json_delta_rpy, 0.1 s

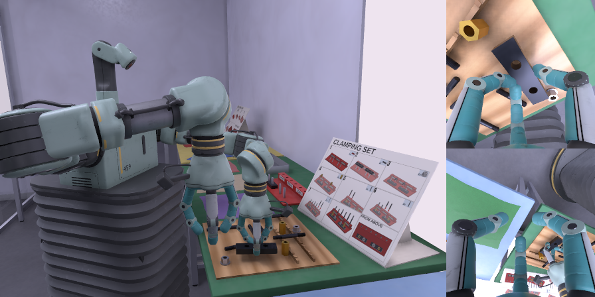R 481 -303 210, 0 0 -100, -43 90 0, 40, tips 0 -29 147, 24 14 147, -24 14 147. L 496 -35 43, 0 0 -100, 32 -95 0, 21, tips 0 28 146, 6 -12 140, -6 -12 140. Base. Camera 707 -835 486, -34 92 -20, 94 34 -3

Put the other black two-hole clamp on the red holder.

{"left": {"position": {"x": -0.4, "y": 1.7, "z": 3.4}, "grip": 0.04}}
